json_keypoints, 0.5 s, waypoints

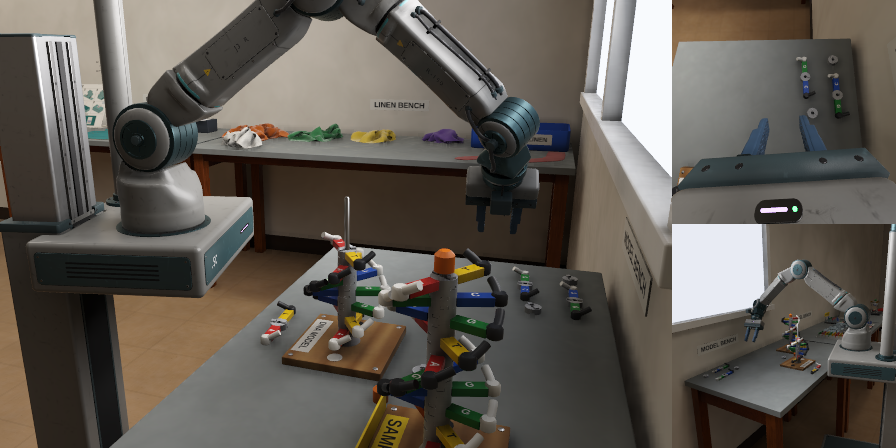R 653 27 959, 7 56 -82, 99 -12 0, 43. Base. Camera 489 -999 1253, -11 95 -28, 99 11 -1
{"arm": {"points": [645.2, -40.2, 1057.4, 621.7, 31.3, 958.7, 684.5, 23.5, 958.5]}, "base": [0.0, 0.0, 0.000]}

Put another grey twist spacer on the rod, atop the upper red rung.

{"arm": {"points": [744.8, 104.7, 981.6, 762.0, 183.4, 887.2, 813.7, 147.0, 887.5]}}
